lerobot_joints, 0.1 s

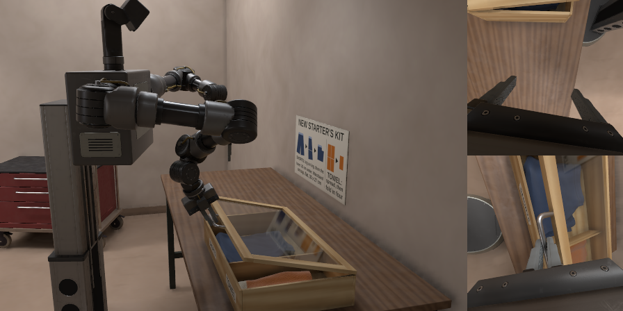R joints 85 -4 -127 130 -68 -56 -64, 356 -31 198, 40 27 -88, 86 21 46, 10. L joints 113 73 -125 130 -76 -3 56, 352 443 302, 1 0 -100, -100 -2 -1, 110. Torso joints 922. Base. Camera 415 -1374 717, 1 98 -22, 100 -1 -1
{"right_j1.pos": 84.9, "right_j2.pos": -3.9, "right_j3.pos": -127.0, "right_j4.pos": 130.3, "right_j5.pos": -68.1, "right_j6.pos": -55.6, "right_j7.pos": -63.6, "right_grip.pos": 9, "left_j1.pos": 113.2, "left_j2.pos": 72.8, "left_j3.pos": -124.6, "left_j4.pos": 130.3, "left_j5.pos": -76.1, "left_j6.pos": -3.0, "left_j7.pos": 56.2, "left_grip.pos": 100, "t1.pos": 922.0, "forward.pos": 0.0, "left.pos": 0.0, "turn_left.pos": 0.0}

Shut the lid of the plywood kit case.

{"right_j1.pos": 78.6, "right_j2.pos": 0.2, "right_j3.pos": -127.0, "right_j4.pos": 125.7, "right_j5.pos": -62.3, "right_j6.pos": -57.1, "right_j7.pos": -74.8, "right_grip.pos": 0, "left_j1.pos": 113.1, "left_j2.pos": 72.9, "left_j3.pos": -124.6, "left_j4.pos": 130.4, "left_j5.pos": -76.0, "left_j6.pos": -3.1, "left_j7.pos": 56.2, "left_grip.pos": 100, "t1.pos": 922.8, "forward.pos": 0.0, "left.pos": 0.0, "turn_left.pos": 0.0}
